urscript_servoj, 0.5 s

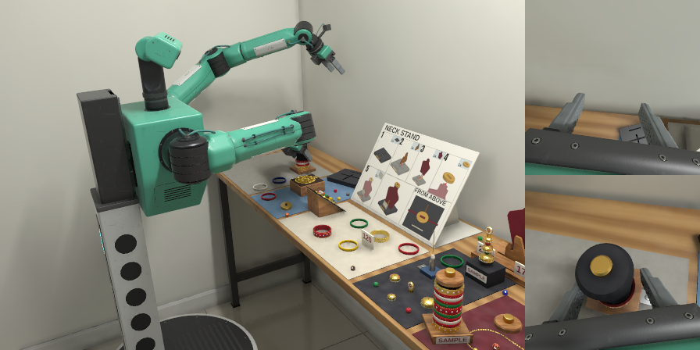R joints 90 -12 -107 67 -125 56 74, 683 251 63, 62 25 -75, 39 -92 1, 75. L joints 116 28 -98 65 -95 70 37, 833 203 416, 66 -4 -75, -6 -100 0, 75. Torso joints 563. Base. Camera -236 -1471 732, 36 86 -36, 91 -42 -7
servoj([1.5749, -0.2070, -1.8607, 1.1750, -2.1822, 0.9799, 1.2863]) # right
rq_move(81) # right
servoj([2.0310, 0.4817, -1.7053, 1.1411, -1.6561, 1.2138, 0.6430]) # left
rq_move(81) # left
set_torso([0.563])
set_base([0.000, 0.000, 0.0000])

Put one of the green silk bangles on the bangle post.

servoj([1.6576, -0.0814, -1.8530, 1.4445, -2.2002, 1.0588, 1.4020]) # right
servoj([2.0324, 0.4804, -1.7048, 1.1395, -1.6553, 1.2153, 0.6422]) # left
set_torso([0.562])
set_base([0.000, 0.000, 0.0001])
